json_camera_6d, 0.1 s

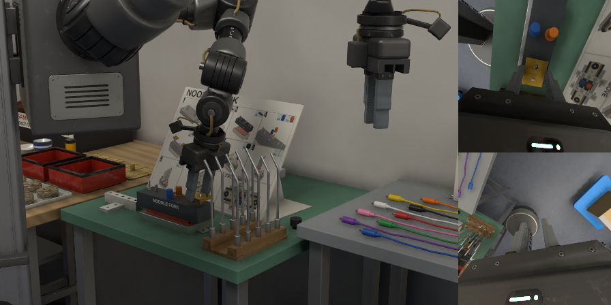R 220 -52 1025, 0 97 24, 17 24 -96, 28. L -70 90 1539, -19 90 38, 65 -18 74, 40. Base. Camera 549, 0 -97 -24
{"right": {"position": [0.220, -0.052, 1.025], "rotation": [0.986, -0.037, 0.163, 0.167, 0.239, -0.957], "gripper": 0.028}, "left": {"position": [-0.070, 0.090, 1.539], "rotation": [-0.736, -0.390, 0.554, 0.650, -0.178, 0.739], "gripper": 0.040}, "base": [0.000, 0.000, 0.000]}

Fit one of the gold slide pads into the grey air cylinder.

{"right": {"position": [0.220, -0.052, 1.025], "rotation": [0.986, -0.037, 0.163, 0.167, 0.239, -0.957], "gripper": 0.028}, "left": {"position": [-0.070, 0.095, 1.541], "rotation": [-0.736, -0.389, 0.555, 0.651, -0.178, 0.738], "gripper": 0.029}, "base": [0.000, 0.000, -0.001]}
